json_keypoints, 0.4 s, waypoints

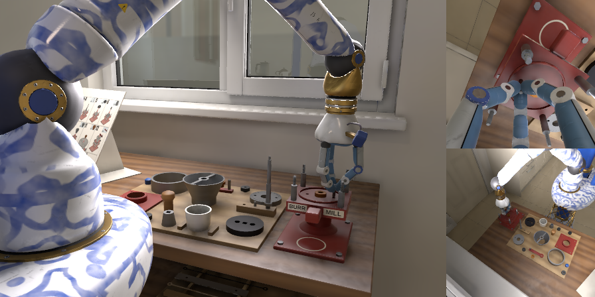R 505 -296 108, 0 0 -100, -2 100 0, 1, tips 0 -8 146, 8 4 146, -7 4 146. Camera -244 -387 352, 89 41 -23, 42 -91 0
{"arm": {"points": [504.8, -295.7, 228.4, 505.2, -305.8, 108.4, 504.9, -285.2, 108.4], "thumb": [0.0, -8.3, 145.9], "index": [7.9, 4.3, 145.9], "middle": [-6.7, 3.7, 146.3]}}

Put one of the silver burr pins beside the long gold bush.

{"arm": {"points": [505.2, -295.7, 215.3, 505.6, -305.5, 95.3, 505.3, -285.5, 95.3], "thumb": [0.0, 2.8, 139.9], "index": [-7.1, -3.9, 136.7], "middle": [7.4, -4.1, 137.3]}}
